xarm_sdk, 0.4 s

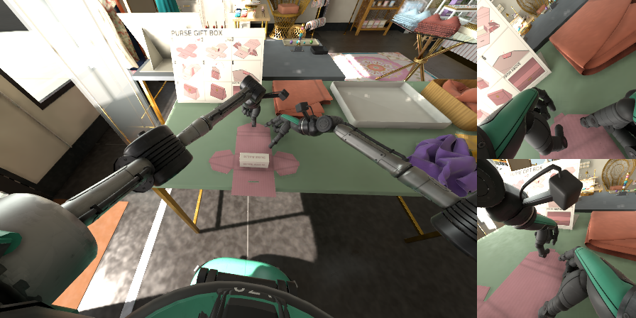R 611 -41 823, -12 67 -73, 98 18 0, 71, tips 16 -12 123, 15 104 124, 6 44 74, -10 41 66, -21 39 60. L 696 24 810, -7 0 -100, -100 -7 7, 17, tips 17 -24 106, 17 -69 108, 6 -44 74, -10 -40 66, -21 -39 59. Base. Camera 142 11 1268, 60 9 -80, 13 -99 -2
right.set_servo_cartesian([611.1, -41.3, 823.0, 180.0, -42.9, 100.2])
right.set_gripper_position(627)
right.move_thumb(15.5, -11.8, 123.1)
right.move_index(15.1, 104.2, 124.2)
right.move_middle(6.3, 43.9, 74.2)
right.move_ring(-9.8, 40.7, 65.8)
right.move_little(-21.5, 39.4, 59.5)
left.set_servo_cartesian([696.2, 24.1, 809.7, 176.2, 0.2, -85.9])
left.set_gripper_position(154)
left.move_thumb(17.3, -24.2, 106.3)
left.move_index(17.2, -69.1, 107.5)
left.move_middle(6.4, -43.9, 74.1)
left.move_ring(-9.5, -40.2, 65.9)
left.move_little(-21.5, -38.7, 59.4)
base.move(0.0, 0.0, 0.0)

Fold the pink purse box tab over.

right.set_servo_cartesian([611.8, -40.6, 821.3, 180.0, -42.8, 100.1])
right.move_thumb(15.4, -11.5, 123.5)
right.move_index(15.1, 105.6, 123.8)
right.move_middle(6.3, 43.9, 74.3)
right.move_little(-21.3, 39.5, 59.6)
left.set_servo_cartesian([696.9, 24.8, 808.1, 176.2, 0.2, -85.9])
left.set_gripper_position(156)
left.move_thumb(17.2, -24.5, 106.6)
left.move_index(17.2, -69.3, 107.6)
left.move_middle(6.4, -43.9, 74.2)
left.move_little(-20.5, -38.8, 59.3)
base.move(0.1, -0.1, 0.0)
